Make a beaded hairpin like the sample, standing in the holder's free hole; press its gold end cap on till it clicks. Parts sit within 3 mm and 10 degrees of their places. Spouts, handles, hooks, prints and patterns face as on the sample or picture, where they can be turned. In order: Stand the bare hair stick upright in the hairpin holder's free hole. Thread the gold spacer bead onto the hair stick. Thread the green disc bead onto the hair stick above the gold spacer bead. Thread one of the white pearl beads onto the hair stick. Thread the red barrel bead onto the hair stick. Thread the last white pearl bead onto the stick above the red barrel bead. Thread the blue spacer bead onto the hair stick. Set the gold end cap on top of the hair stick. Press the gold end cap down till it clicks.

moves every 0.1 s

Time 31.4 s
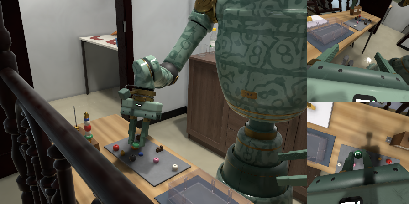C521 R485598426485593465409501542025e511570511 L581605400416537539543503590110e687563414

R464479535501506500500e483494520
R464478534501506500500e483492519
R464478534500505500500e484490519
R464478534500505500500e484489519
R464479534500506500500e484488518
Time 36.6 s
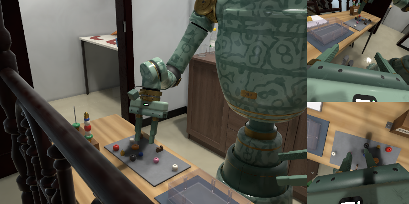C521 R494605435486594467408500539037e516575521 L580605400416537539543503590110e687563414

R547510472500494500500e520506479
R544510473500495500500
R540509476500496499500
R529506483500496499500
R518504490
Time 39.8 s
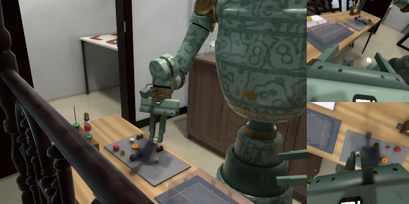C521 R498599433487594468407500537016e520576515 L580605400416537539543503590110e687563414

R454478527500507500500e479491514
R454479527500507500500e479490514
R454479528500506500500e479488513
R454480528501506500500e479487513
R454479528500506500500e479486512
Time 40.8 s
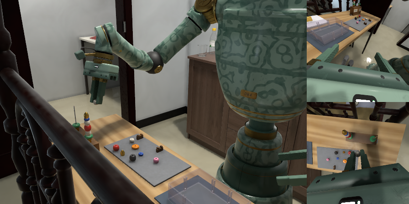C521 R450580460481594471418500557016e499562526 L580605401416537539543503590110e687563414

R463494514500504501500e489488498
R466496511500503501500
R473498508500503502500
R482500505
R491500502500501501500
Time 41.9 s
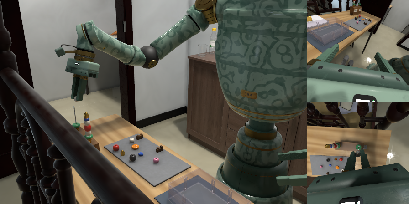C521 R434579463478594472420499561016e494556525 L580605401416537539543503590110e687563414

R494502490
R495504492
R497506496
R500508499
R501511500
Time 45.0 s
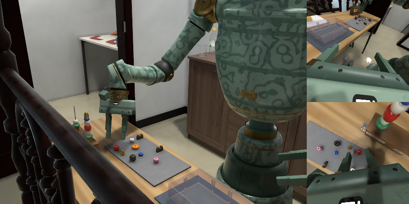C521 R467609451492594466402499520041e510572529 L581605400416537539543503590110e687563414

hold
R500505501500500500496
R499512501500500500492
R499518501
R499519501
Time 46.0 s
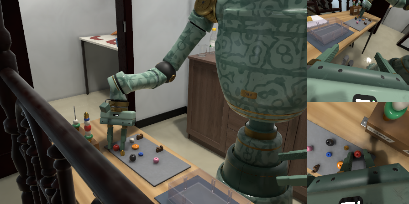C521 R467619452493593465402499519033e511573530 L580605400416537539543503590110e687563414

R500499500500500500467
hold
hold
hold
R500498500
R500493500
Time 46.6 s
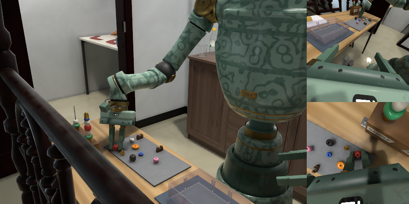C521 R467619451493594465402499519020e511573530 L580605400416537539543503590110e687563414

R499485500500501500500
R497472502500502500500e495497499
R494461505500504500500e492494499
R488454509501509499500e487490500
R481451513501514499500e483486501
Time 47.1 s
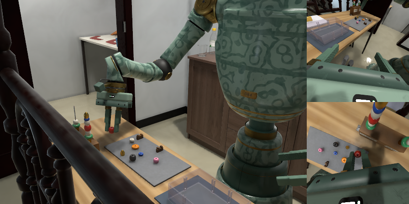C521 R463601454489594466404499529020e508571530 L581605400416537539543503590110e687563414

R475450516500517499500e481484501
R471452518500518500500e480482501
R469461517500517500500e480481498
R466470514500514500500e482482496
R464481512500511500500e485484494
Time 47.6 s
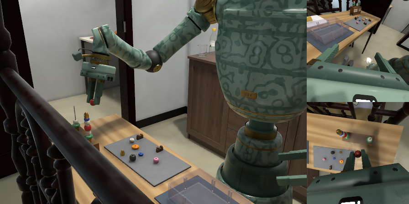C521 R447580462481594471416500555020e498561530 L581605400416537539543503590110e687563414

R465489509500508501500
R472495506500505501500
R481498504500503501500
R490499502
hold
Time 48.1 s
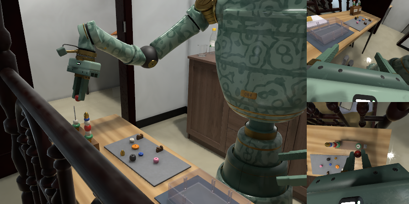C521 R436579464478594472421500561020e494556527 L580605400416537539543503590110e687563414

hold
hold
R497500495
R494501491
R493502489
R495504491
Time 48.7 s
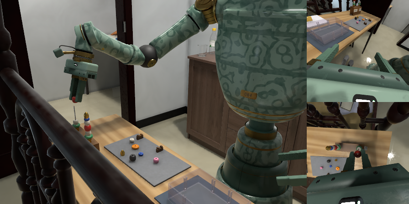C521 R434579461478594472420500561020e493555524 L580605400416537539543503590110e687563414

R497506495
R499509499
R500514501
R500518501
R500523500
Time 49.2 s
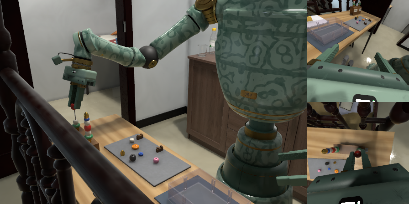C521 R433585460478594472420500561020e494556523 L580605400416537539543503590110e687563414

R500525500
R501520501
R500511501500500501515
R500505500
R501502500
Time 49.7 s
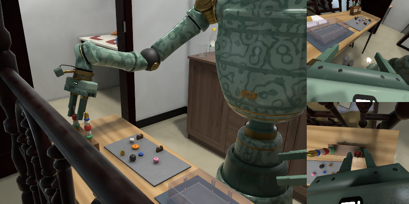C521 R433594460478593472421499561035e495558524 L580605400416537539543503590110e687563414

hold
hold
hold
R503498504
R507497509500499499500e504505508
R516495517500498499500e508510517
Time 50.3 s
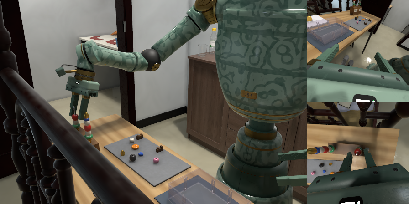C521 R434594462478594472420499560035e496559526 L580605400416537539543503590110e687563414

R525495521500497499500
R536500515501495500500
R545508505501493499503
R549515498502492499500
R549518495501491498500e520517512
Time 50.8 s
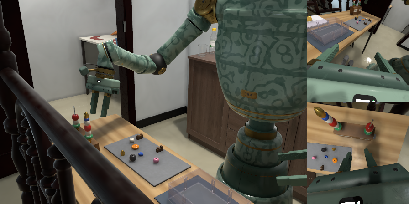C521 R453595467481594471415499552038e504567538 L581605400416537539543503590110e687563414

R548521494501491499500e522517509
R546523494501491499500e522515508
R542523495501492499500e520513507
R535521496501494499500
R525515497501496499500
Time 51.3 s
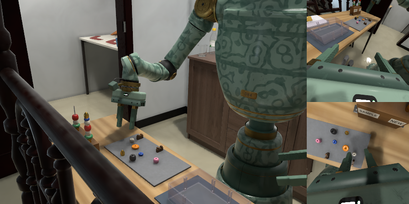C521 R476607465486595471408499539038e514575542 L581605401416537539543503590110e687563414

R516509498500497499500
hold
R502501500
hold
hold
R500506501500500500495
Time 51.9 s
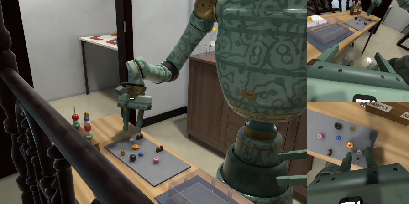C521 R480609464488595470407500537038e516576543 L581605400416537539543503590110e687563414

R499512501500500500491
R499517501
R499518501
R500516501
R500513501e506504499
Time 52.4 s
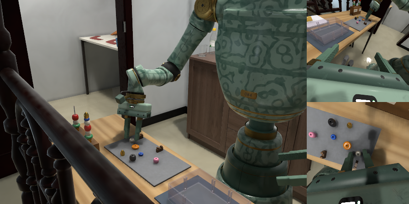C521 R479617465488595470407500537029e518577544 L580605400416537539543503590110e687563414

R500507500
hold
R500499500500500501500
R500499500500500501471
hold
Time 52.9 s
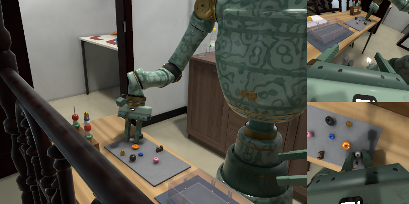C521 R479619465487595471407499537017e519578544 L581605400416537539543503590110e687563414

hold
hold
R500499501
R500494501
R499486500
R496474500
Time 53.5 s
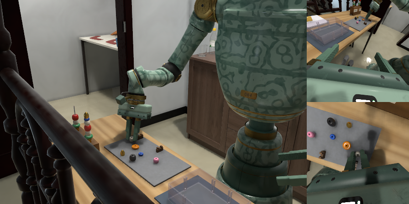C521 R479616465487595470407499537016e518577544 L581605400416537539543503590110e687563414

R492465501500502499500
R483460502501505499500e482489492
R473457502501506499500e478486488
R466458503500508500500e474483488
R462461504500509500500e473481489
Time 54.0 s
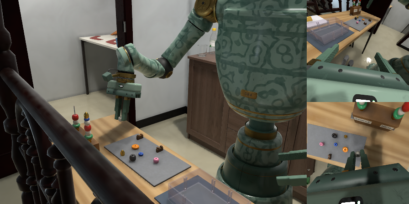C521 R469596465486595472411500545016e508570540 L581605400416537539543503590110e687563414

R459462503500509500500e473478487
R458465502500509500500e475477485
R461472500500508500500e480480484
R463481499500506501500
R464488497500504501500
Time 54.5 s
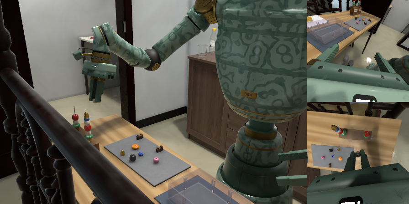C521 R447580466482595475418500557016e496559532 L580605400416537539543503590110e687563414

R467493495500504501500
R474497495
R483499496
R491500499
R497500500
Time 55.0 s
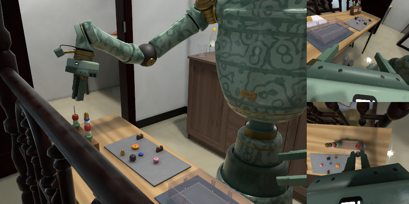C521 R435579464481595475420500560016e492554525 L580605400416537539543503590110e687563414

R500500500500500501500
R501500500
hold
hold
hold
R497500495
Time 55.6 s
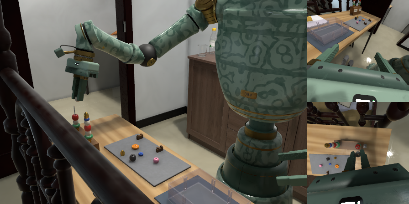C521 R435579464480595475420499560016e492554525 L580605400416537539543503590110e687563414

R493501491
R493503490
R496505493
R498507497
R499509500
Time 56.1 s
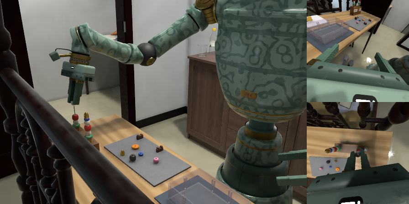C521 R433581460480595475420499560016e492553521 L580605400416537539543503590110e687563414

R500515500499501500500
R501519500
R500517501500500500500
R500511501500500500515
R500506500
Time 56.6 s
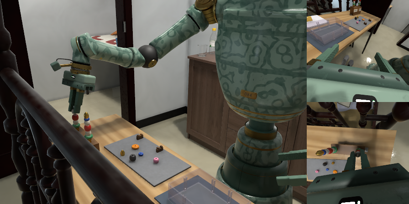C521 R432589460480595475421499561018e493555522 L580605400416537539543503590110e687563414

R501502500
hold
hold
hold
R503498505500499500500
R509496510e504507509
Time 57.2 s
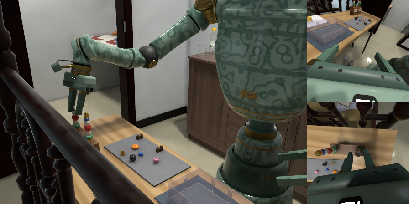C521 R433589461480595475420500561031e494556523 L580605400416537539543503590110e687563414

R518495516500498500500
R528496517500497500503
R538503504500497500500
R544511488500496500500
R547516478500495499500e518519497
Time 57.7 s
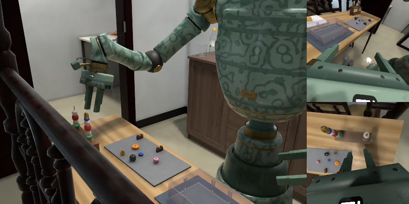C521 R449590464481595474418499557034e499563532 L580605401416537539543503590110e687563414

R546517475500495499500e519518493
R545519475500495500500e519517492
R544521476499495500503e520516492
R543523476499495500500
R542523477499496500500
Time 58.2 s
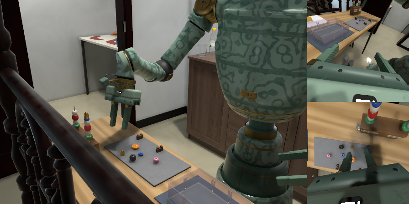C521 R472600451483594471413500549037e510572528 L580605400416537539543503590110e687563414

R539522479500496500500
R534519482500496500500
R524514487e514508494
R514508492499498500500
R507504496
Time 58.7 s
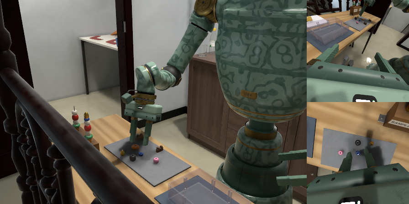C521 R487609443485594470410500544037e517577525 L581605400416537539543503590110e687563414

hold
hold
hold
hold
R500506501500500500495
R500512501500500500491
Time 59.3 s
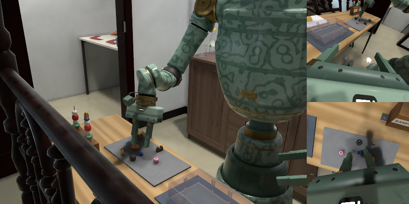C521 R488611443485594470410500544028e517577525 L581605400416537539543503590110e687563414

R500517501
R500518501
R500516501
R500512501
R500507501
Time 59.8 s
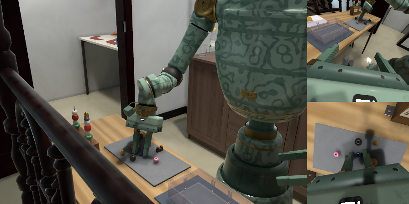C521 R488619443485594470410500544028e518577527 L581605400416537539543503590110e687563414

hold
hold
R500499500500500500472
hold
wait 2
R500499500
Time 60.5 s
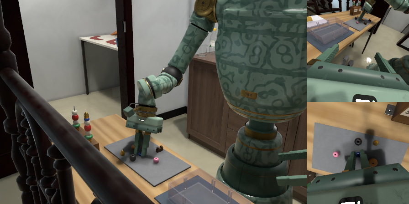C521 R488619443485594470410500544015e518577527 L581605400416537539543503590110e687563414

R500494500
R500486500
R497475502500501500500e498498496
R491466505e494496495
R482462509501503500500e488493497
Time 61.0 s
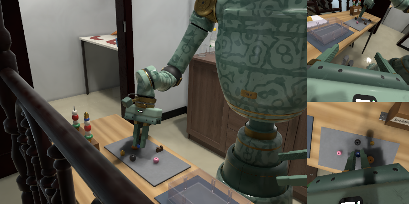C521 R486610444485594469410500545015e517577526 L581605400416537539543503590110e687563414

R472463514501504500500e482489499
R465465518500505499500e479487502
R461467520500505499500e478485504
R459469521500505500500e478483504
R459470521500505500500e478482504
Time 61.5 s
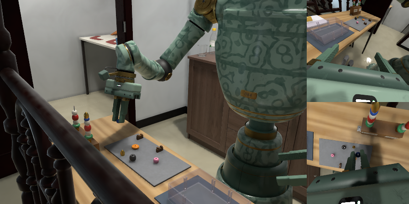C521 R468592453483594471415500552015e506569527 L581605400416537539543503590110e687563414

R459471520500505500500e479481503
R458473519500505500500e480481501
R460479515500505501500
R463486512501504501500
R465492509501503501500
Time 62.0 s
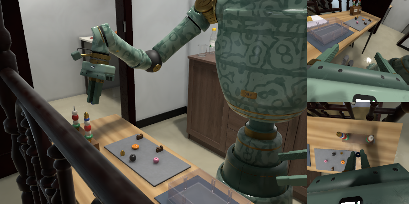C521 R447580461481594473419500559015e497560527 L580605401416537539543503590110e687563414

R467495507500502501500
R475498505
R483499503500501501500
hold
R498500500
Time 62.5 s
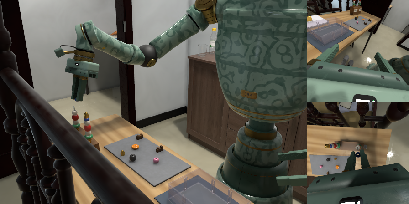C521 R435579463479594474421499561015e493555525 L580605400416537539543503590110e687563414

hold
hold
R498500496
R495500492
R494502490
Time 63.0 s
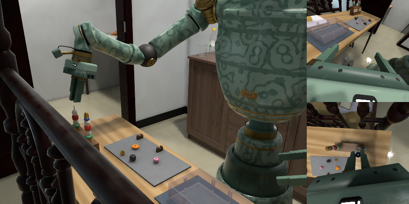C521 R433579461479594474421499561015e492554523 L580605400416537539543503590110e687563414

R495505492499500500500
R497506497
R499507499
R500508500
R501509500
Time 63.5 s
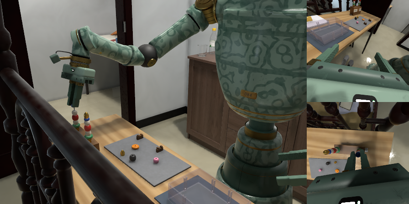C521 R432583460479594474421500561015e493554521 L580605400416537539543503590110e687563414

R501509500
R500507501500500500515
R500504501
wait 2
R500500500
hold
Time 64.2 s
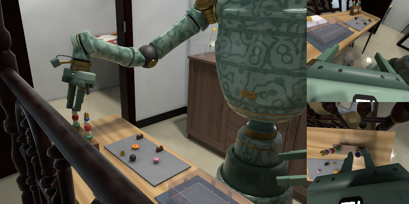C521 R432586460479594474421500561030e493555522 L580605400416537539543503590110e687563414

hold
hold
R504498505e503505503
R510497510
R519496515500498500500
R528498516500497500503
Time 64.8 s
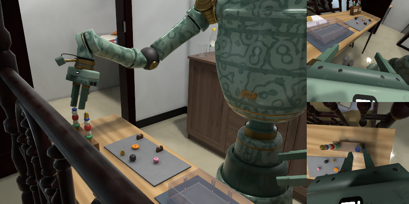C521 R436585463479594473420499560030e495558526 L580605400416537539543503590110e687563414

R535507501500497500500
R539518483499496500503e518519501
R540525473500496500500e520519492
R539527471500496500500e520518490
R537529472499496500500e519516490
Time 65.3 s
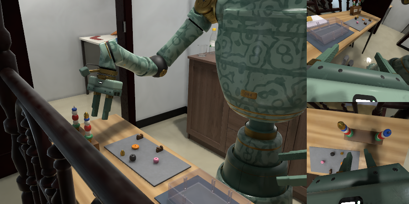C521 R456594456480594472416499555036e504567528 L581605400416537539543503590110e687563414

R535531473499496500500e519515491
R532529476499496500500e518513491
R528526479500496500500
R520519485
R512512492499499500500
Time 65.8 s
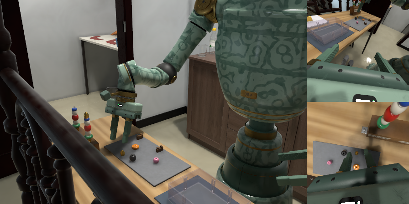C521 R471608444482594470413499549036e512573523 L581605400416537539543503590110e687563414

R506505497499499500500
R502501499
hold
hold
R500506501500500500495
